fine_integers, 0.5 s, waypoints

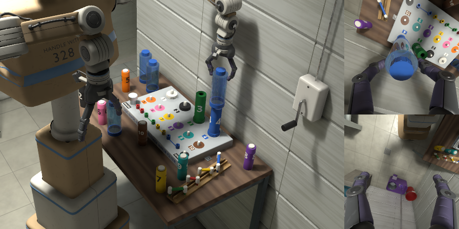R 367 -180 546, 0 0 -100, 0 100 0, 126, tips 0 -74 146, 0 74 147. L 327 525 339, -1 0 -100, -98 -18 1, 55, tips 0 36 146, 0 -36 147. Base. Camera 1145 -931 1410, -46 64 -61, 79 61 4
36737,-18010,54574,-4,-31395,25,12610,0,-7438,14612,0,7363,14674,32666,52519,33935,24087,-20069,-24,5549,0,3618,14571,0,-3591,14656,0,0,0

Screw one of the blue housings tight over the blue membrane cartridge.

36717,-18042,54577,-5,-31391,9,12610,0,-7436,14613,0,7360,14675,32623,52597,25439,24087,-20068,-27,4120,0,1688,14153,0,-785,13952,1,-1,0
